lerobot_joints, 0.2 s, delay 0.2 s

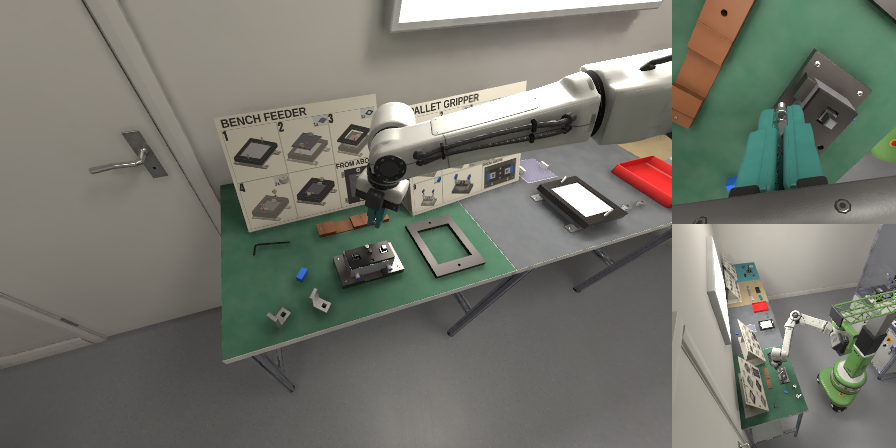R joints 50 96 -113 110 88 -66 -71, 836 -62 118, 0 0 -100, -78 -63 0, 8. Torso joints 512. Base. Head -22 50. Camera 513 167 568, 59 -23 -77, -37 -93 0
{"j1.pos": 50.5, "j2.pos": 96.3, "j3.pos": -113.4, "j4.pos": 109.8, "j5.pos": 88.3, "j6.pos": -65.8, "j7.pos": -70.6, "grip.pos": 9, "t1.pos": 511.5, "forward.pos": 0.0, "left.pos": 0.0, "turn_left.pos": 0.0, "pan.pos": -21.6, "tilt.pos": 50.5}

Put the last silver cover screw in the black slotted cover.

{"j1.pos": 51.5, "j2.pos": 97.1, "j3.pos": -114.6, "j4.pos": 114.9, "j5.pos": 86.2, "j6.pos": -64.8, "j7.pos": -96.6, "grip.pos": 0, "t1.pos": 513.7, "forward.pos": 0.0, "left.pos": 0.0, "turn_left.pos": 0.0, "pan.pos": -21.7, "tilt.pos": 50.4}
